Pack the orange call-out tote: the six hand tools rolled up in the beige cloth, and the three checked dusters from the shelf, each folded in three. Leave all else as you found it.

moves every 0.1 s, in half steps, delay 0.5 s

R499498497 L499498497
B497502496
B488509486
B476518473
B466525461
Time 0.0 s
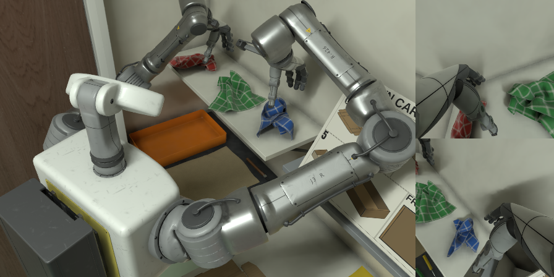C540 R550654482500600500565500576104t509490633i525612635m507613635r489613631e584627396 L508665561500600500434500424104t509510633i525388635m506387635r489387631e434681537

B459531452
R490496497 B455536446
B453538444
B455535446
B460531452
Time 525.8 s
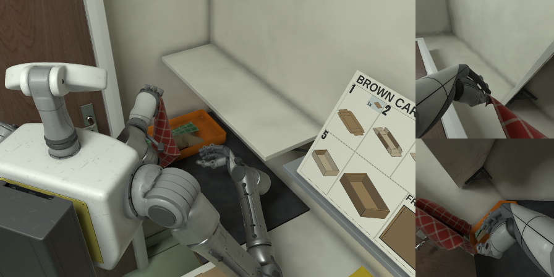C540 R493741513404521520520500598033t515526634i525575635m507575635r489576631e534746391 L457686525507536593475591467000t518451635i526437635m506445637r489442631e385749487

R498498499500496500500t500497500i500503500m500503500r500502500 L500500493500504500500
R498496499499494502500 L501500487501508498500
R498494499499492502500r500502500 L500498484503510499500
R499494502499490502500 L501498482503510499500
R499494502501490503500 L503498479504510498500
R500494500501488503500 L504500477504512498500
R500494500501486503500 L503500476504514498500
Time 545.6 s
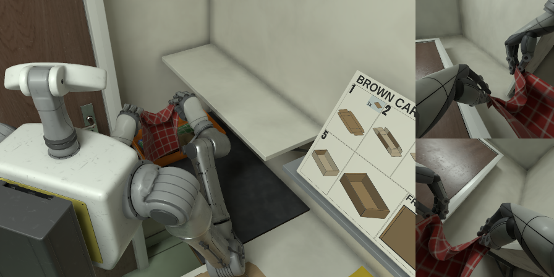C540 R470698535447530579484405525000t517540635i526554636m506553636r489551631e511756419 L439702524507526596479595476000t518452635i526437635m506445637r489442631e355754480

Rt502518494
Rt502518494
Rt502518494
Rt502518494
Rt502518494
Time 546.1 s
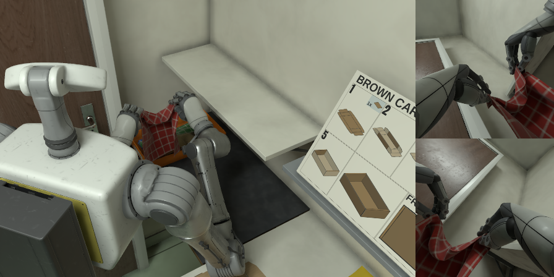C540 R470698535447530579484405525000t517540635i526554636m506553636r489551631e511756419 L439702524507526596479595476000t518452635i526437635m506445637r489442631e355754480

Rt502518494
Rt502518494 Lt499504499i499506500m500497498r500501500
Rt502518494 L498500496498500499500t498510499i499504501m500493498r500497500
Rt502518494 L497500493499500497500t498514499i498500501m500488498r500494500
Rt502518494 L495502492499500497500t498515498i499493500m500486498r500491500
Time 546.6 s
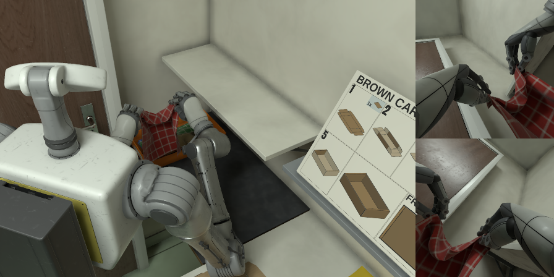C540 R470698535447530579484405525000t517540635i526554636m506553636r489551631e511756419 L439702524507526596479595476000t518452635i526437635m506445637r489442631e355754480

Rt502518494 L495502492498500496500t498511500i500489500m500489500r500491500
Rt502518494 L496502491498500496500t499509500i501488499m500491501r500490500
Rt502518494 L496504491498502496500t499508501i500488500m500492502r500489500
Rt502518494 L496504491498502496500t499508501i500490500m500492501r500489500
Rt502518494 L496504491497500493500i500493500
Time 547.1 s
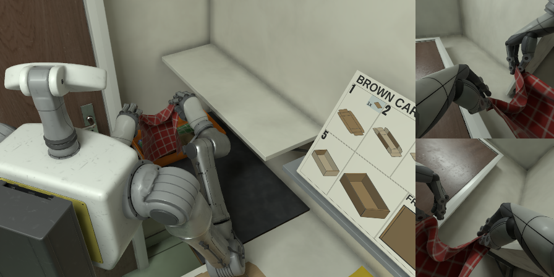C540 R470698535447530579484405525000t517540635i526554636m506553636r489551631e511756419 L439702523507526596480595475008t516463634i524439636m506436634r489437631e355754480

Rt502518494 L496506491497500493500
Rt502518494 L495508492497500493500i500499500
Rt502518494 L494508494493502491500
Rt502518494 L496508495493502489500
Rt502518494 L496510495491502483500
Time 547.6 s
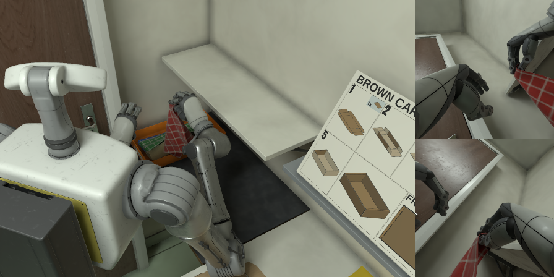C540 R470698535447530579484405525000t517540635i526554636m506553636r489551631e511756419 L438704521509529595484595473041t514478634i525421635m506421636r489420631e354755477

Rt502518494 L496514495489502479500e499504486
Rt502518494 L493516496486502477500e499506483
Rt502518494 L493518496483504474500e499508478
Rt502518494 L493520496482504471500e498508473
Rt502518494 L495520497482504468500e499508471
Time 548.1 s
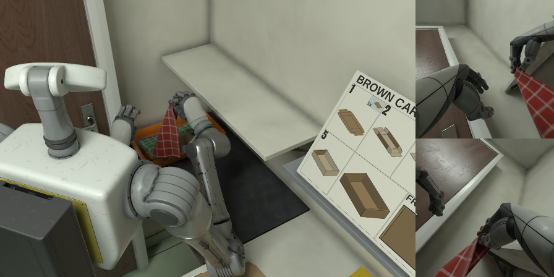C540 R470698535447530579484405525000t517540635i526554636m506553636r489551631e511756419 L437707520514533593493594467043t514479634i525420635m506420636r489419631e354757473

Rt502518494 L494522499482504468500e497508470
Rt502518494 L494522499482504468500e494508471
Rt502518494 L492524498480504467500e494506471
Rt502518494 L495524497480504467500e493504473
Rt502518494 L495524497482502471500
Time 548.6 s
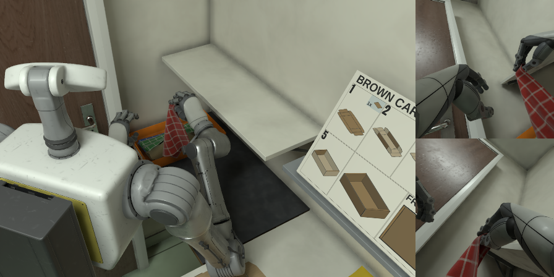C540 R470698535447530579484405525000t517540635i526554636m506553636r489551631e511756419 L437712519525542587512588454043t514479634i525420635m506420636r489419631e353758468

Rt502518494 L497522498484502472500
Rt502518494 L497522498484504472500
Rt502518494 L498522499483504474500
Rt502518494 L498524499481504473500e491500480
Rt502518494 L500524500482504471500e490500482
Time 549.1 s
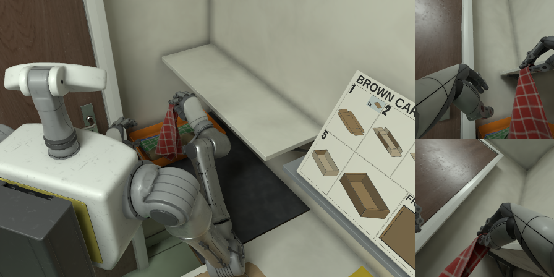C540 R470698535447530579484405525000t517540635i526554636m506553636r489551631e511756419 L436719519543547577536569437043t514479634i525420635m506420636r489419631e350760459

Rt502518494 L502526501482504471500e489500479
Rt502518494 L504528500482504471500e490500478
Rt502518494 L503528499482504471500e490500478
Rt502518494 L502526501482502471500e491500480
Rt502518494 L503524502483502474500
